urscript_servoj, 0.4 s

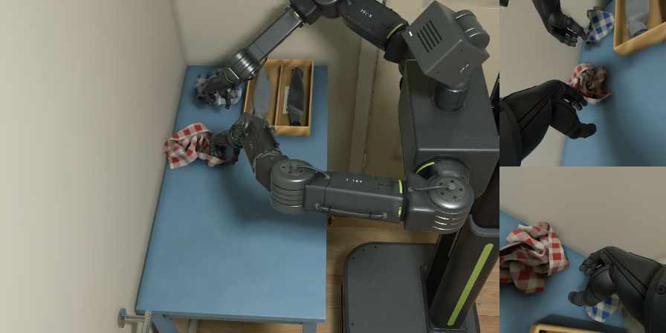R joints 103 48 -126 88 -118 49 -105, 622 -309 893, -2 0 -100, 95 -31 -2, 41, tips 13 13 104, 17 66 105, 3 66 105, -11 67 102, -23 68 92. L joints 92 -2 -114 72 63 -45 41, 579 -125 874, 16 19 -97, -68 73 2, 35, tips 12 -16 105, 18 -63 105, 4 -63 105, -11 -64 102, -23 -65 92. Torso joints 696. Base. Camera 338 872 2154, 11 -60 -79, -99 -8 -8
servoj([1.8053, 0.8330, -2.1919, 1.5402, -2.0608, 0.8516, -1.8312]) # right
rq_move(125) # right
set_thumb([0.013, 0.013, 0.104]) # right
set_index([0.017, 0.066, 0.105]) # right
set_middle([0.003, 0.066, 0.105]) # right
set_ring([-0.011, 0.067, 0.102]) # right
set_little([-0.023, 0.068, 0.092]) # right
servoj([1.6048, -0.0360, -1.9812, 1.2532, 1.0954, -0.7845, 0.7154]) # left
rq_move(145) # left
set_thumb([0.012, -0.016, 0.105]) # left
set_index([0.018, -0.063, 0.105]) # left
set_middle([0.004, -0.063, 0.105]) # left
set_ring([-0.011, -0.064, 0.102]) # left
set_little([-0.023, -0.065, 0.092]) # left
set_torso([0.696])
set_base([0.000, 0.000, 0.0000])

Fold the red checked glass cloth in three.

servoj([1.7811, 0.8357, -2.1710, 1.5370, -2.1159, 0.9362, -1.6846]) # right
rq_move(129) # right
set_ring([-0.011, 0.066, 0.102]) # right
servoj([1.4465, -0.0956, -1.8711, 1.0428, 1.1365, -0.6524, 0.2258]) # left
rq_move(152) # left
set_thumb([0.013, -0.016, 0.105]) # left
set_index([0.018, -0.062, 0.105]) # left
set_middle([0.004, -0.062, 0.105]) # left
set_ring([-0.011, -0.063, 0.102]) # left
set_base([0.000, 0.000, 0.0003])
